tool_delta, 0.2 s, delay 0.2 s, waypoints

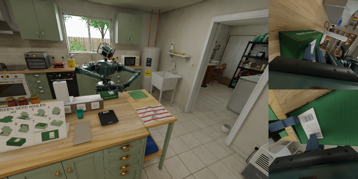R -294 685 1409, 39 91 15, -85 42 -33, 0. L -226 680 1367, -81 44 -38, -38 -90 -22, 16. Base. Camera 770, 3 42 91, 100 -6 0

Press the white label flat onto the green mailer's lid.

R499501503500500500500 L500501504500500500501 B500500500
